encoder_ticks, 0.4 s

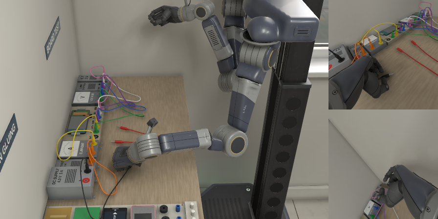R joints -78 40 51 141 -66 -78 71, 434 -195 332, 89 19 -42, 21 -98 0, 10, tips 18 29 107, 18 65 108, 7 43 74, -10 40 66, -21 39 59. L joints 51 34 -28 70 57 -88 -33, 504 312 15, -17 -40 -90, -93 36 2, 6, tips 18 -32 106, 18 -63 108, 7 -44 74, -10 -40 66, -21 -39 60. Torso joints 614. Base. Camera 432 1468 999, -3 -83 -55, -100 3 1
1156,2509,2624,3650,1293,1160,2858,10,18,29,107,18,65,108,7,43,74,-10,40,66,-21,39,59,2626,2432,1729,2848,2694,1045,1670,6,18,-32,106,18,-63,108,7,-44,74,-10,-40,66,-21,-39,60,614,0,0,2048

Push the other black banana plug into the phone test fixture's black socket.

1156,2508,2624,3649,1293,1161,2859,10,18,29,107,18,65,108,7,43,74,-10,40,66,-21,39,59,2622,2415,1726,2830,2682,1071,1647,6,18,-32,106,18,-63,108,7,-44,74,-10,-40,66,-21,-39,60,614,0,0,2048
